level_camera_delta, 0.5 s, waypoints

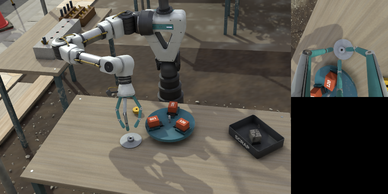R -172 1047 1215, -1 90 -43, 9 43 90, 50, tips 0 -31 200, 27 16 199, -27 16 199. Base. Camera 1125, -5 59 81, 100 9 0

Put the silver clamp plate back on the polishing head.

R500528485547500499501t500500500i499500500m500500500 B500500500
